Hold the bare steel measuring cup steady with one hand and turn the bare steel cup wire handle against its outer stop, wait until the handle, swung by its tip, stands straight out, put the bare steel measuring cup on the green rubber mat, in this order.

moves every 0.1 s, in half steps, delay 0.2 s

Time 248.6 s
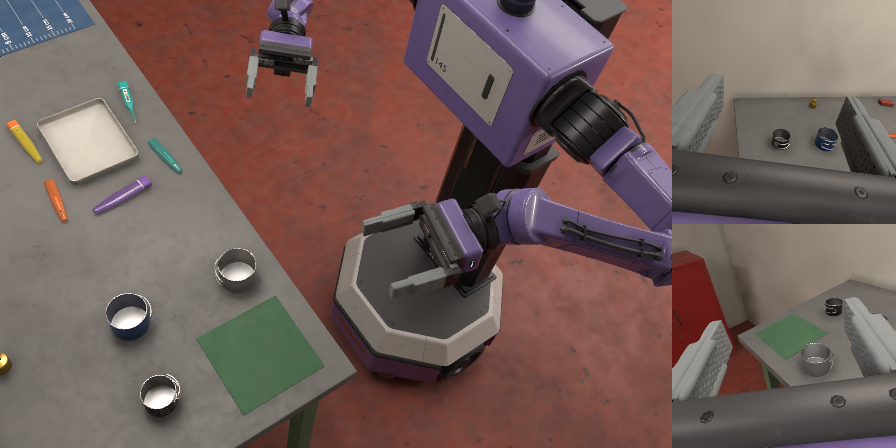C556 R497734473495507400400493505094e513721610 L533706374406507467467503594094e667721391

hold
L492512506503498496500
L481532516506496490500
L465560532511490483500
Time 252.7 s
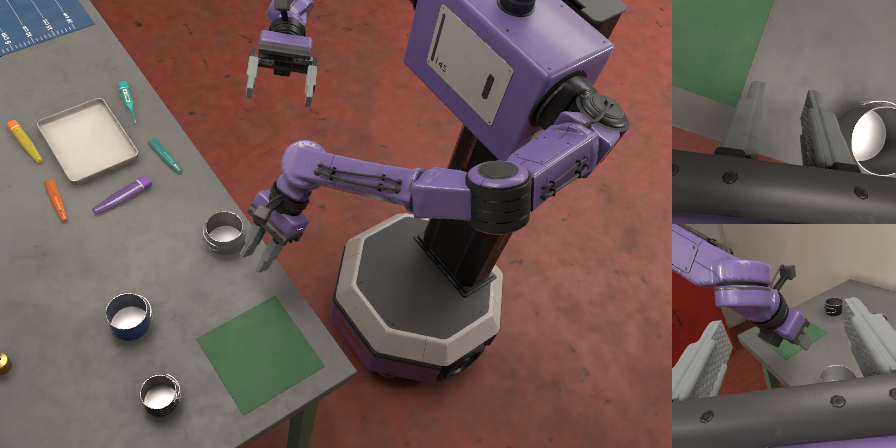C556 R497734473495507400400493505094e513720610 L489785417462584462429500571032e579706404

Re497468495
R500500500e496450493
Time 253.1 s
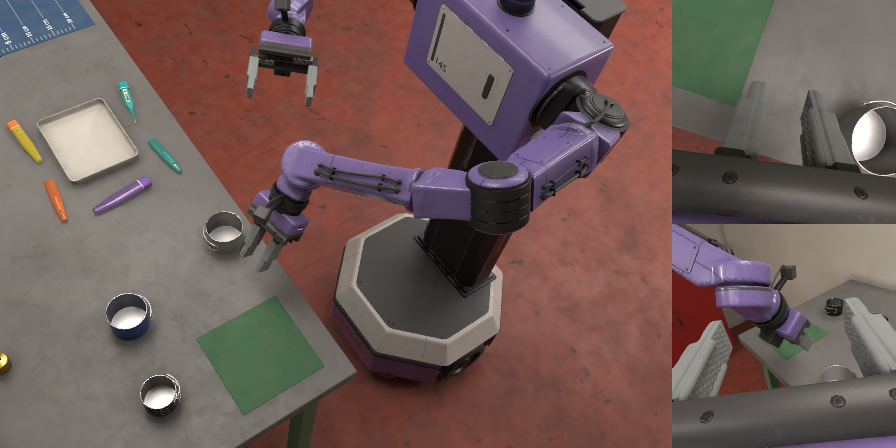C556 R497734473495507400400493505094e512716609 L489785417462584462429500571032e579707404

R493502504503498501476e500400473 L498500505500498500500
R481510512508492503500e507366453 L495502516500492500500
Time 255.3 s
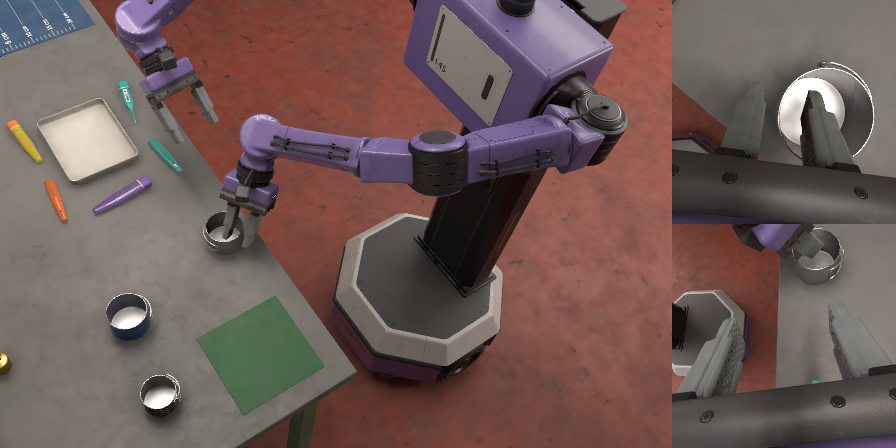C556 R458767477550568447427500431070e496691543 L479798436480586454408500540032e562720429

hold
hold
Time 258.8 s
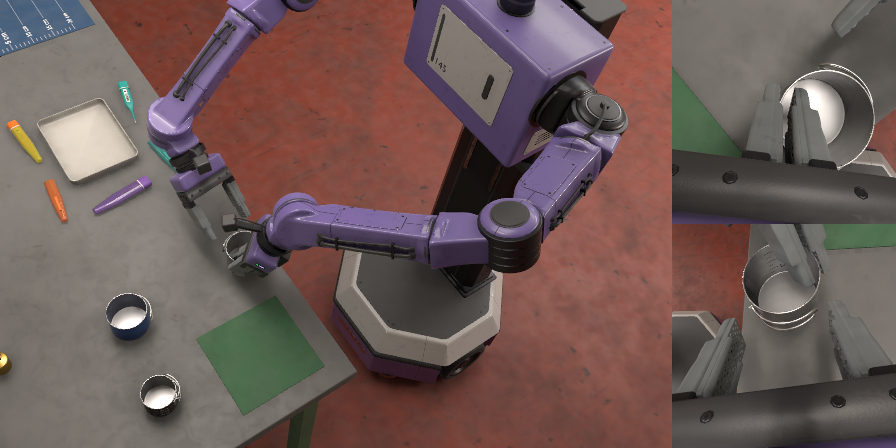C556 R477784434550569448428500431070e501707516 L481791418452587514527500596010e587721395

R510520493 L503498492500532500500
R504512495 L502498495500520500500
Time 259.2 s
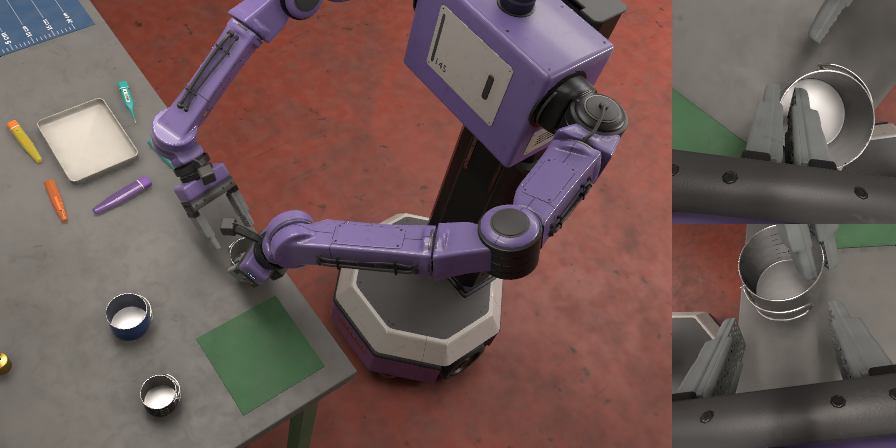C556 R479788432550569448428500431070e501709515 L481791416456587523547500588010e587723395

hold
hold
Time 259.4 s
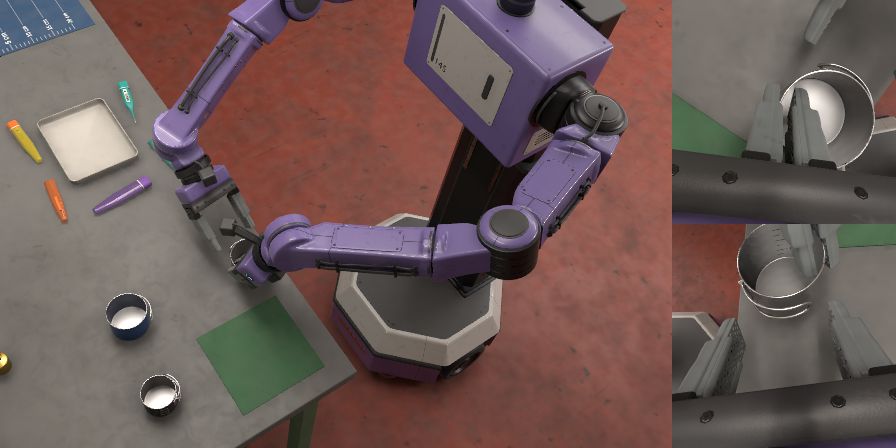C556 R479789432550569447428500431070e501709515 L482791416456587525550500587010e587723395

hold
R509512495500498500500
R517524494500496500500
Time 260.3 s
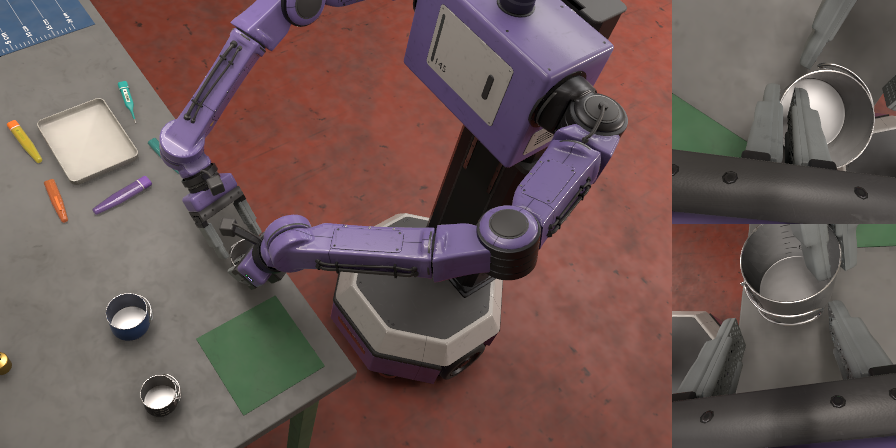C556 R483793432551569448429500430070e501710514 L482791416456587525550500587010e587723395

R504500529500518500500 L500500500
R509500538500526500500
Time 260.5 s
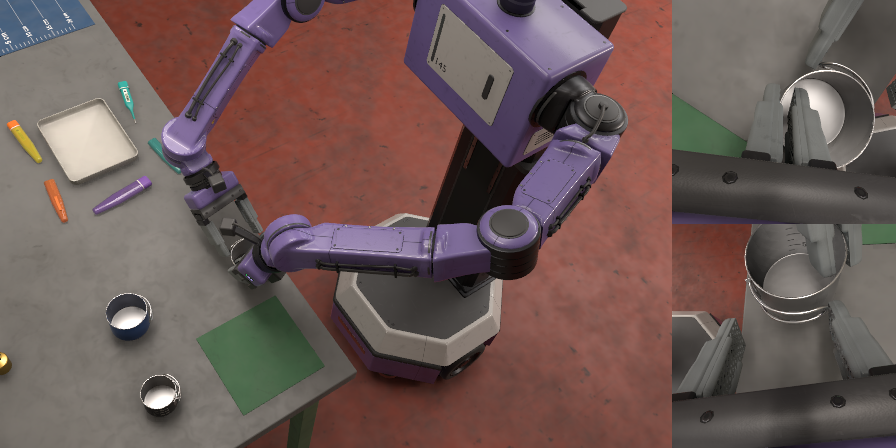C556 R483793433550569447428500431071e501708515 L482791416457587525550500587010e587723395

R517500545500534500500
R527498547500538500500
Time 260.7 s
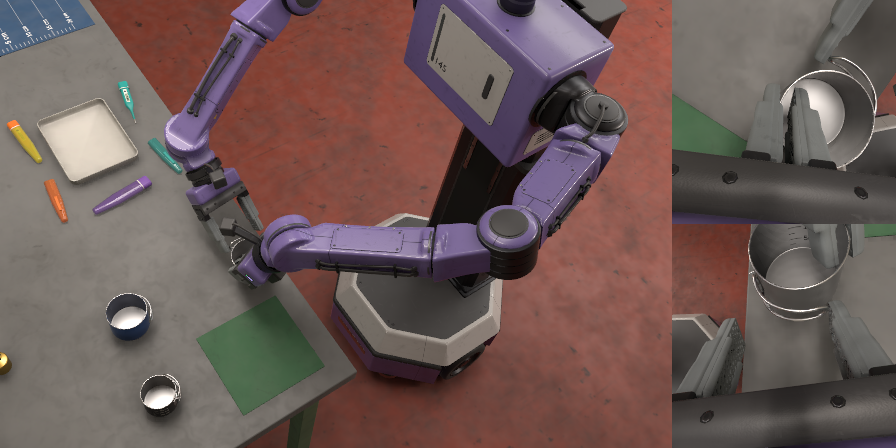C556 R483793435546569444423500436071e501704517 L482791416457587525550500586010e587723395

R537498546502542499500
R545500540502542499500
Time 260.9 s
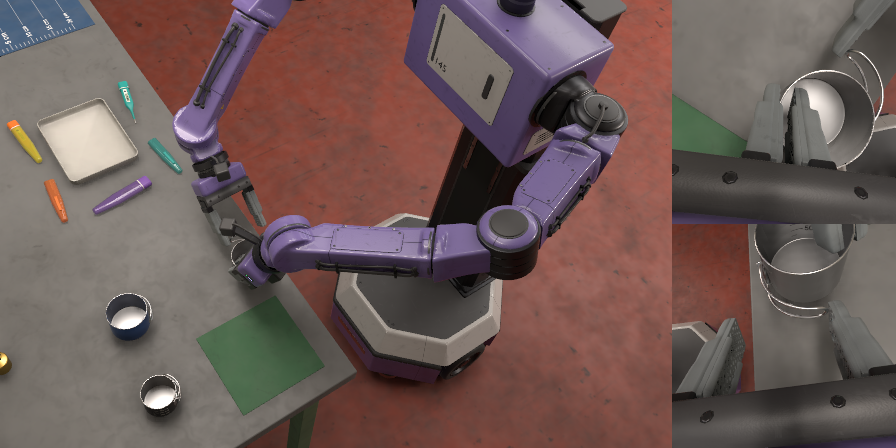C556 R485793439540569440417499444070e500698521 L482791416457587525550500586010e587723395

R551500534502540499500
R556500525500540500500
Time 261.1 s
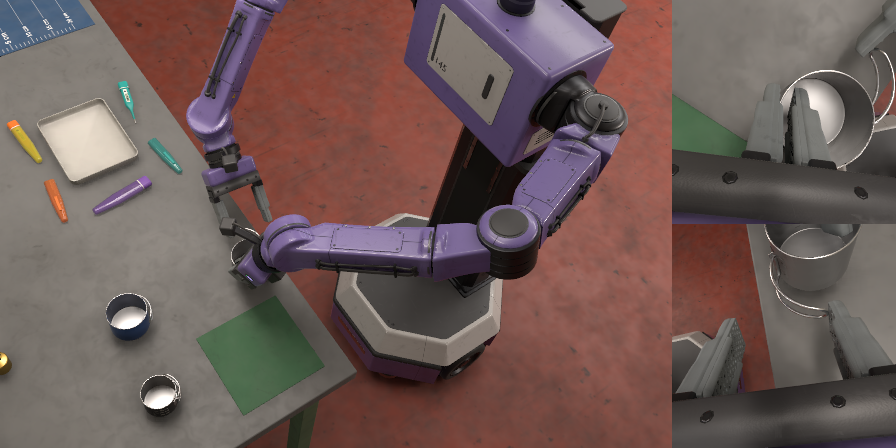C556 R488793442533569435411500455070e500693526 L482791416457587525550500587010e587723395

R557500518500538500500
R564502510500538500500
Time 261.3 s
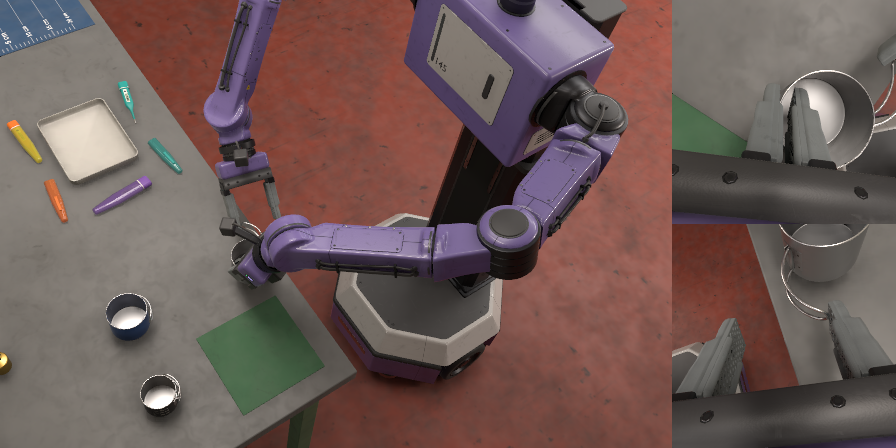C556 R493793445523569431405499467070e500690531 L482791416457587525550500587010e587723395

R570504500502536499500
R566502497504534498500
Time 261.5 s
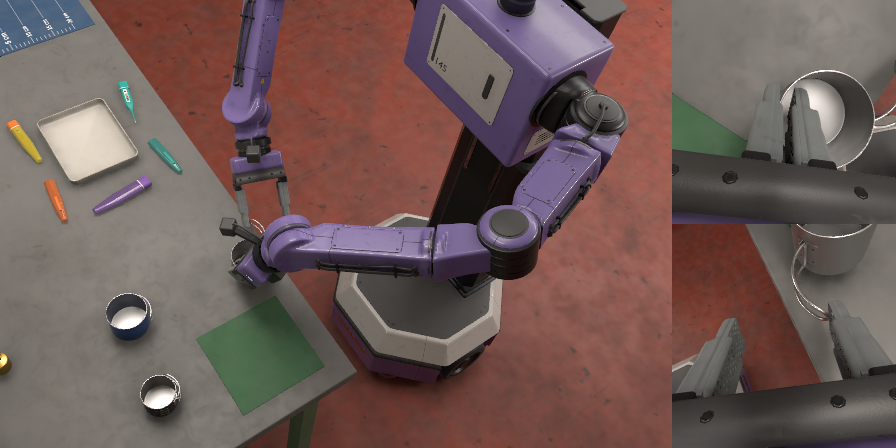C556 R496793445518568429403499475070e497691537 L482791416456587525550500587010e587723395

R546498497504530500500
R525494496501528502500
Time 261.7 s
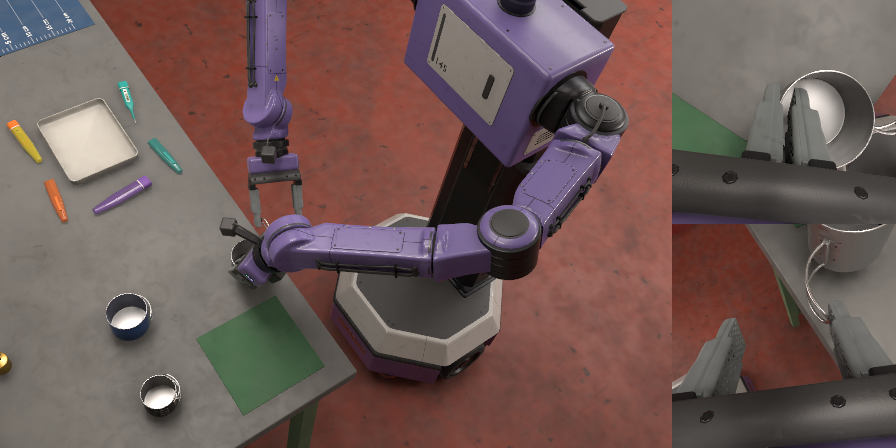C556 R503794444512569428401501484070e491702548 L482791416456587525550500587010e587723395

R518494491499524503500
R518496486498518501500
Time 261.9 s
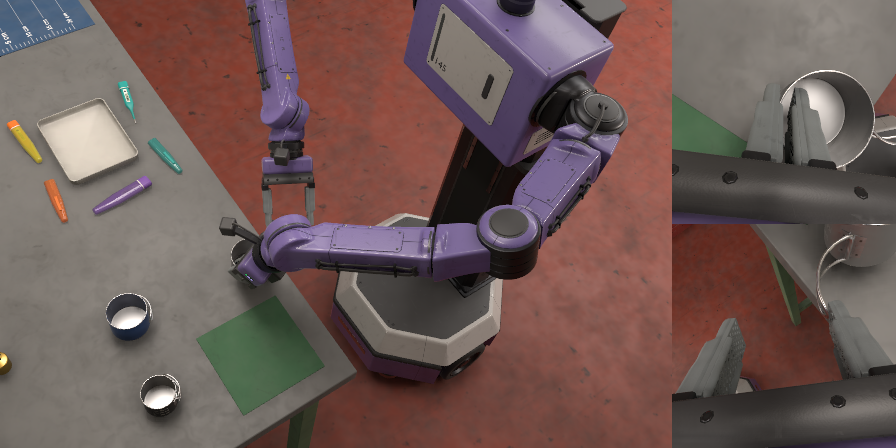C556 R506793445506570428400500491070e488712555 L481791416457587525550500587010e587723395

hold
hold
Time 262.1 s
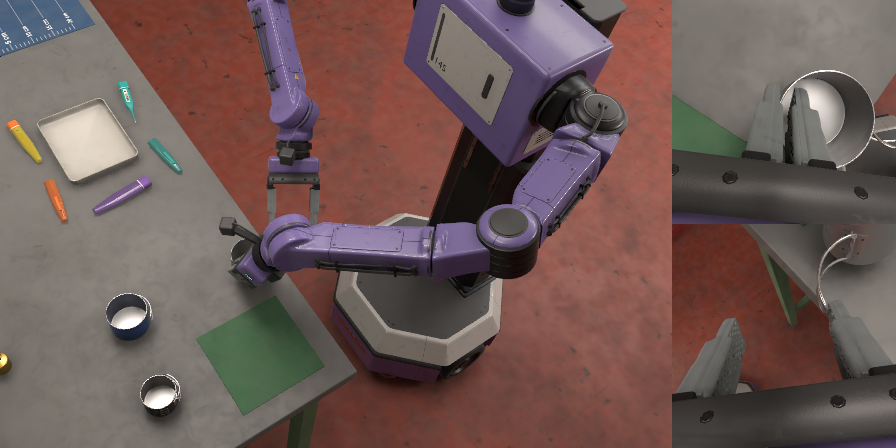C556 R507793444502569428400500497070e488717556 L482791416457587525550500587010e587723395

hold
hold
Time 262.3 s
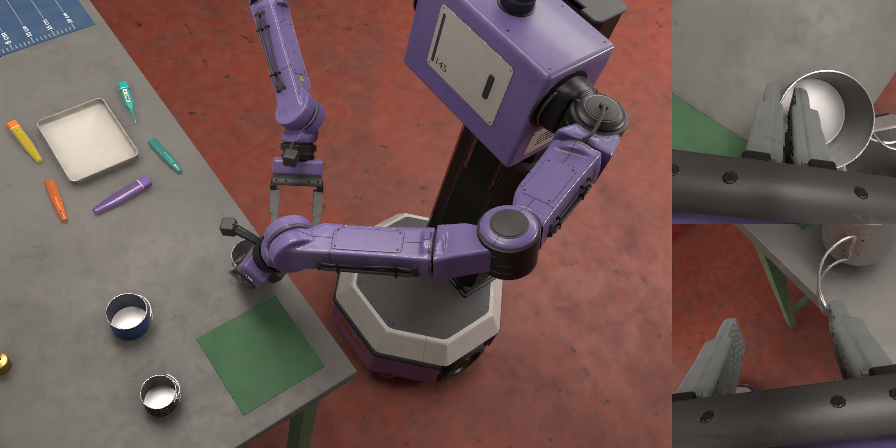C556 R508793443500569428400500499071e488718556 L482791416457587525551500586010e587723395

hold
R496486513
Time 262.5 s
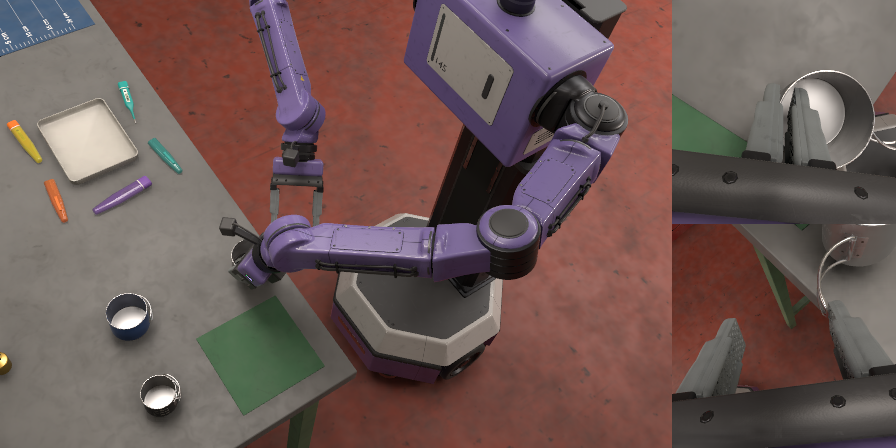C556 R508793443500569428400500500071e488718556 L482791416457587525551500586009e587723395

R486470530
R468454543
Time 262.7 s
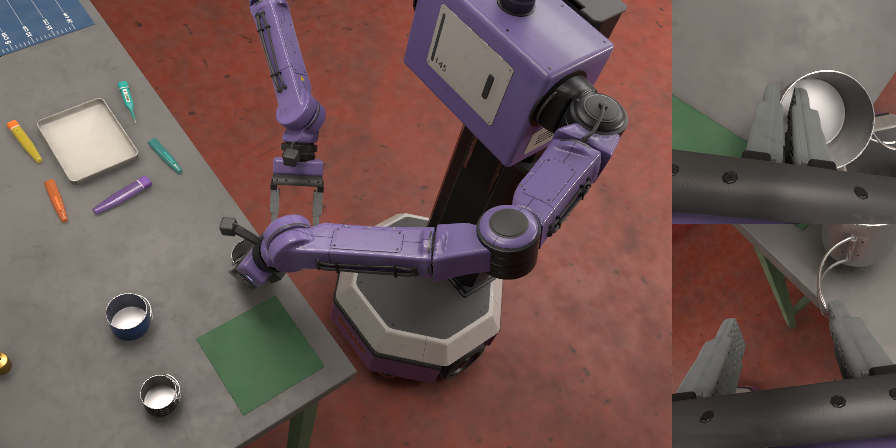C556 R507792444500569428400500499070e488718556 L482791416457587525550500586009e587723395

R453444549
R435434554
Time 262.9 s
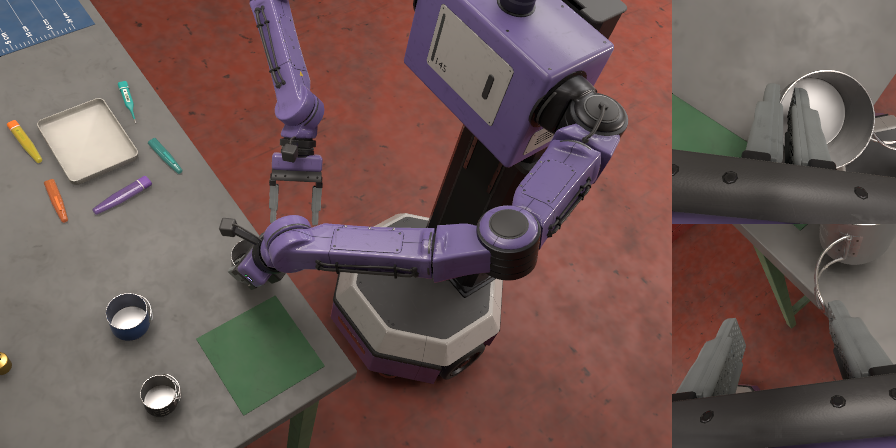C556 R506789446500569428400500499070e488715560 L481791416456587525550500587009e587723395

R424426557e525428566
R427430551e526440563
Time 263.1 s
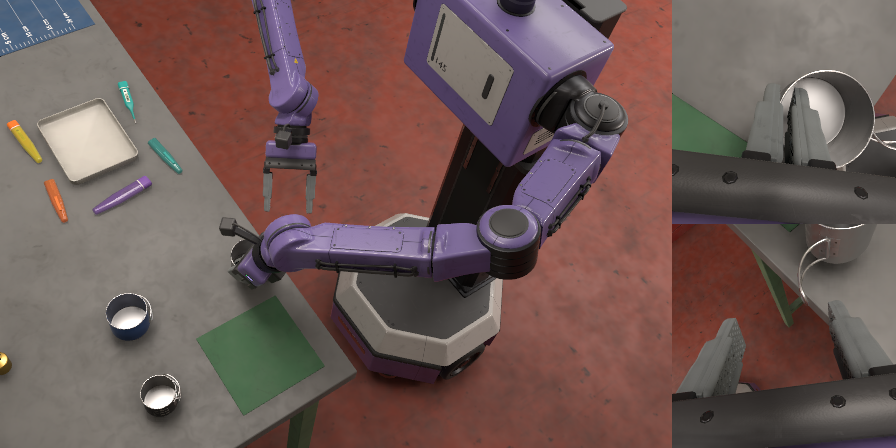C556 R502785450501569428400500499070e489710565 L481791416456587525550500587009e587723395

R441442542e522460552
R462464526e514480531
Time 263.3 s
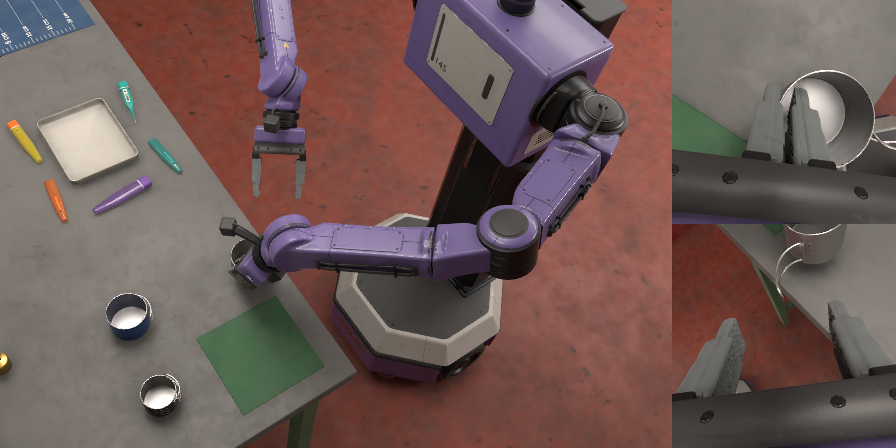C556 R495779455500569428400500499070e491704570 L482791416456587525550500587009e587723395

hold
hold
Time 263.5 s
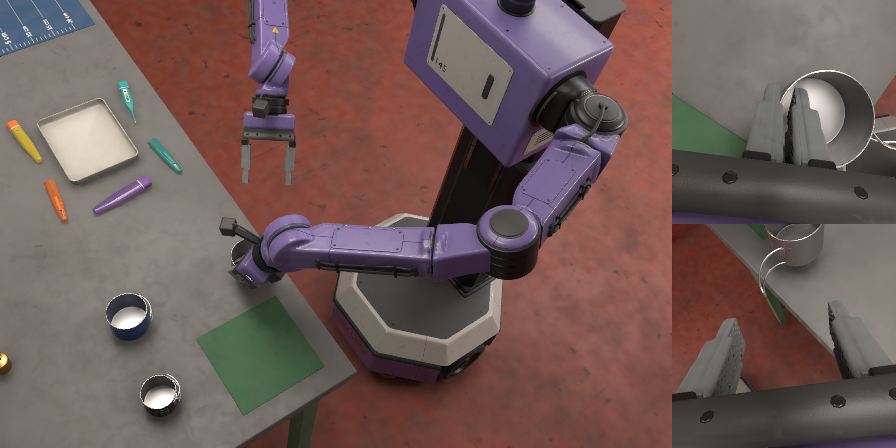C556 R492775458501569428400500499070e493702574 L482791416456587525550500587009e587723395

hold
hold
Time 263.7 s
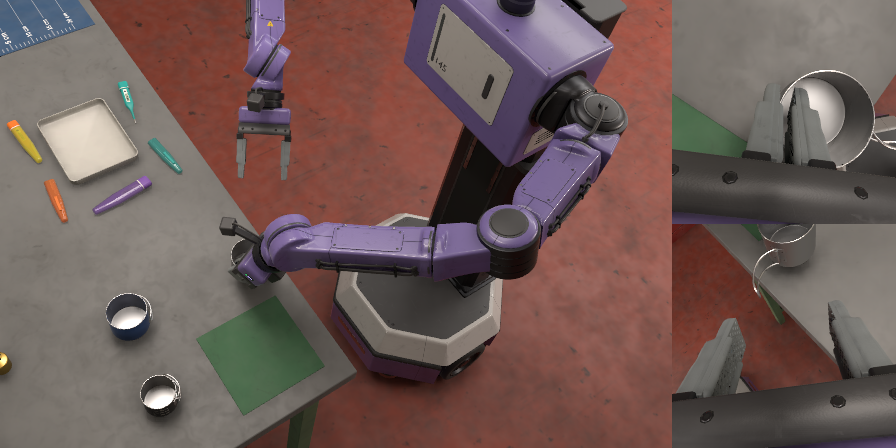C556 R491774458501569428400500499070e493702574 L482791416456587525550500587009e587723395

R500498500
hold
L501500497
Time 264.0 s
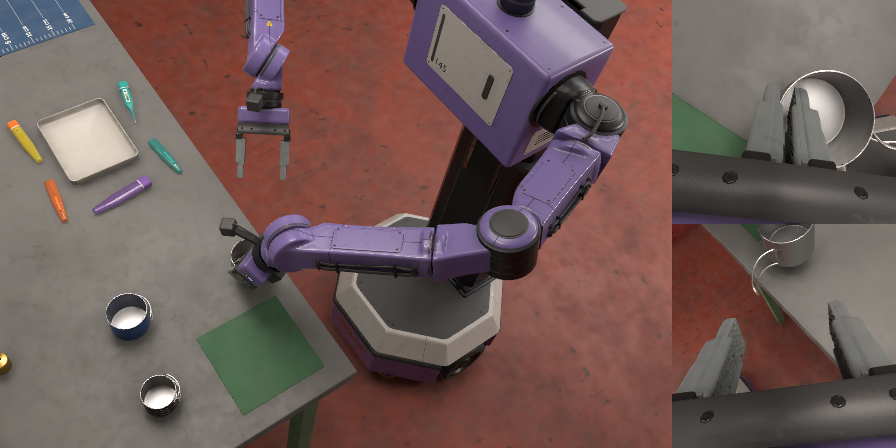C556 R490774458501569428400500499070e493702574 L482791416456587525550500587009e587723395

L505500475500496500500
L512500449500492500500
L519502416500488500500
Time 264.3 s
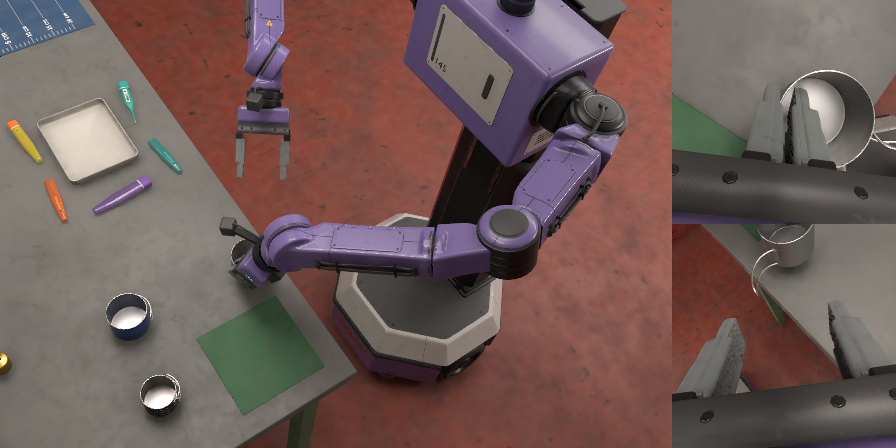C556 R490774458501569428400500499070e493702574 L482791416456587525550500587009e587723395

L525502391500484500500
L529504373500482500500
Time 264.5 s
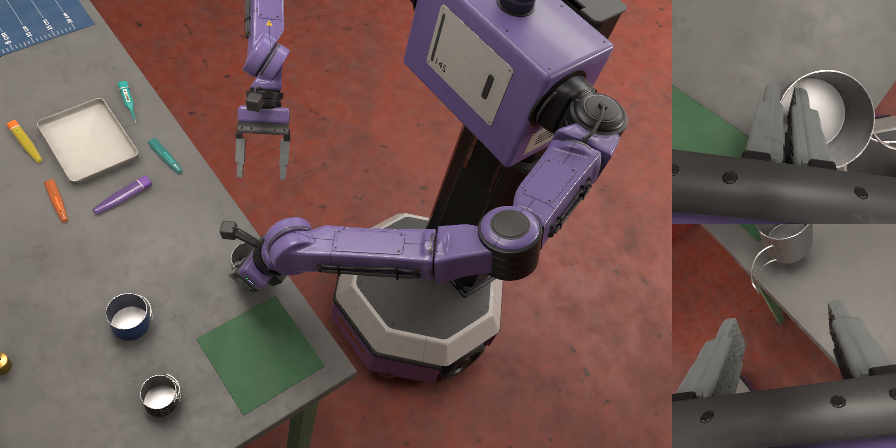C556 R490774458501569428400500499070e493702574 L483791410456587523547500588009e589724394

L528504366500480500500
L528504371500480500500
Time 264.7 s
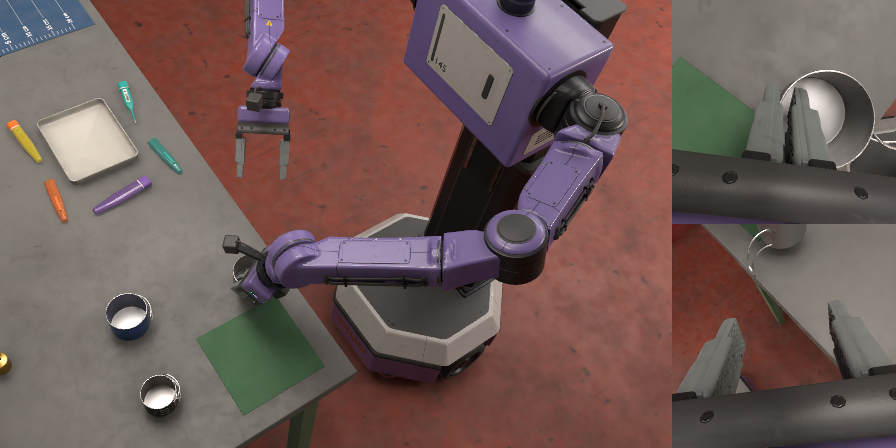C556 R490774458501569428400500499070e493702574 L484791403455587522544500590009e591724392

L527504378500480500500
L523506400500484500500
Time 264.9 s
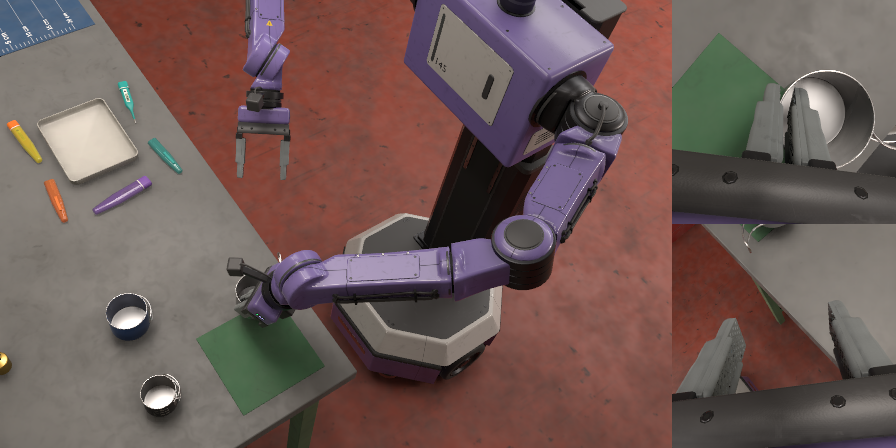C556 R490774458501569428400500499070e493702574 L487792392454587519539500592009e594725391

L518508421500488500500
L513518446500492500500
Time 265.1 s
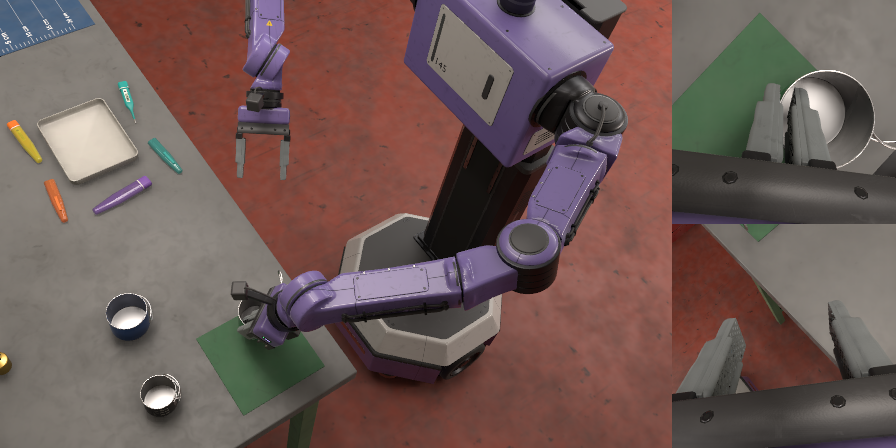C556 R490774458501569428400500499070e493702574 L489792383453587517534500594009e595726390

L508528467
L504530482
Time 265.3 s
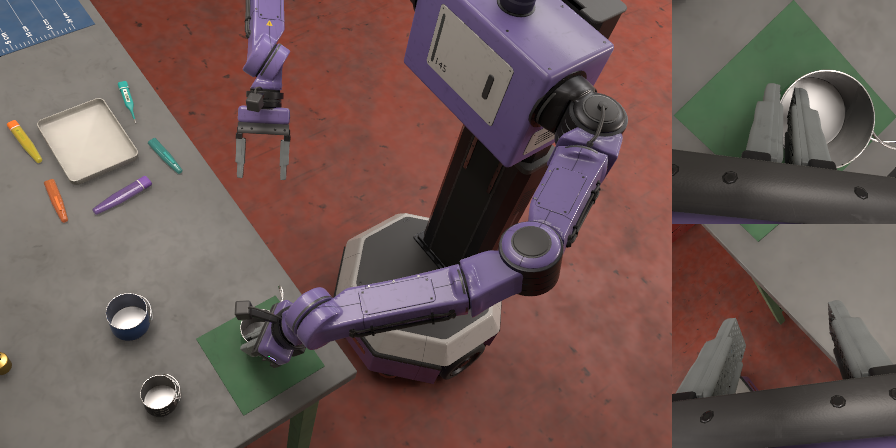C556 R491774458501569428400500499070e493702574 L490793377452586516531500595009e595726390

L503524492
L501516497
